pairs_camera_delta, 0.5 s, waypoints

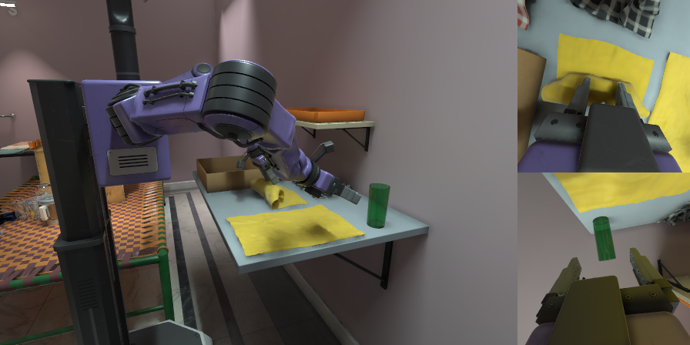R 241 57 793, 81 39 44, -37 -24 89, 92. L 52 27 1108, 44 80 40, 42 21 -88, 49. Base. Camera 1191, -1 -97 -26

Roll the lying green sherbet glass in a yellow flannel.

R: position x=+0 y=+0 z=+0 | L: position x=+12 y=-3 z=+5 rotation rx=-0.1 ry=+0.0 rz=+0.1 | base forward=+0 left=+0 turn_left=+0.0
